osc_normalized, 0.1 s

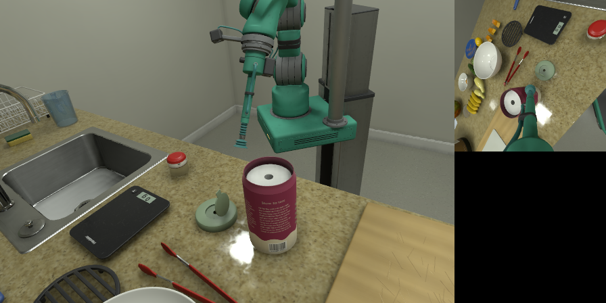R 350 557 195, 32 39 -86, 1 -91 -41, 40. Camera 409 1110 533, -4 -85 -53, -98 13 -13

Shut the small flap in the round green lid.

[0.054, 0.046, -0.123, 0.030, 0.052, -0.018, -1.00]
